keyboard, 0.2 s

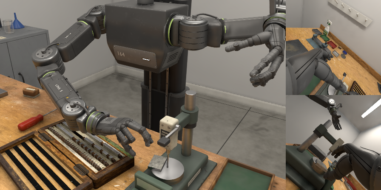R -9 426 581, 64 66 -39, 59 -75 -31, 55, tips 13 6 105, 20 74 106, 6 73 105, -8 34 55, -18 33 50. L 203 184 546, -90 42 -14, -27 -27 93, 81, tips 13 10 103, 18 -89 104, 3 -89 105, -11 -90 102, -24 -88 86. Camera 525, 0 43 90, 100 0 0

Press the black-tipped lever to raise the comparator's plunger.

R> a7 f2 s10 k2 e6 j2 z24 thumb 0 -5 0 index 0 5 0 middle 0 5 0
